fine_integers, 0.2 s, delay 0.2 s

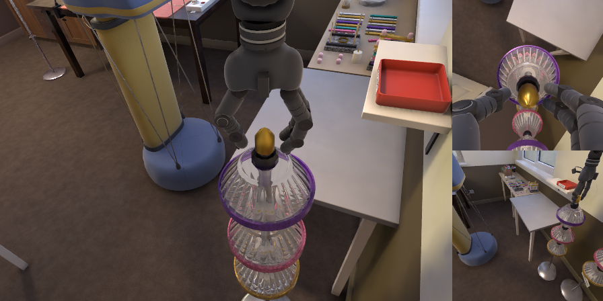R 917 -635 1140, 0 0 -100, 89 45 0, 56, tips 0 -41 177, 15 38 178, -15 38 178. Base. Camera 1082 -972 1500, -42 56 -71, 85 51 -10
91679,-63500,113981,16433,26702,-27,5567,0,-4057,17670,1517,3754,17789,-1517,3767,17844,0,0,0

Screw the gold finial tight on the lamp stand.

91667,-63514,114706,16433,26696,-27,5995,0,-4188,17662,1517,4020,17782,-1517,4040,17835,-1,3,-2
